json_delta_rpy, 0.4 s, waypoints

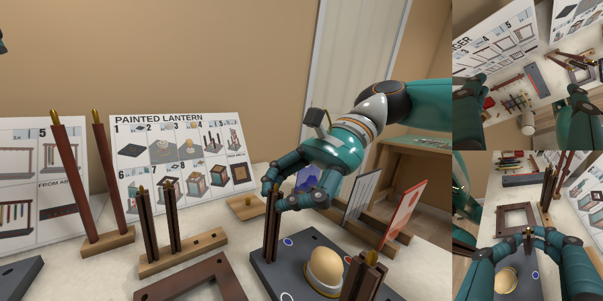R 416 -59 148, -28 73 -62, 92 38 3, 11, tips 0 -14 143, 12 15 145, -12 15 145. L 415 419 377, -1 0 -100, 1 -100 0, 126, tips 0 75 145, 12 -74 147, -12 -74 147. Base. Camera 200 7 293, 95 7 -29, 8 -100 0

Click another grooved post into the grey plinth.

{"right": {"position": {"x": -0.8, "y": -0.7, "z": -10.6}, "rotation": {"roll": -0.5, "pitch": 0.2, "yaw": 0.1}, "grip": 0.00, "thumb": {"thumb_x": 0.0, "thumb_y": 24.9, "thumb_z": -13.7}, "index": {"index_x": 0.0, "index_y": -20.0, "index_z": -8.8}, "middle": {"middle_x": 0.0, "middle_y": -21.1, "middle_z": -9.2}}, "left": {"position": {"x": 0.7, "y": 0.0, "z": -0.2}}, "base": {"forward": 0.1, "left": 0.0, "turn_left": 0.0}}
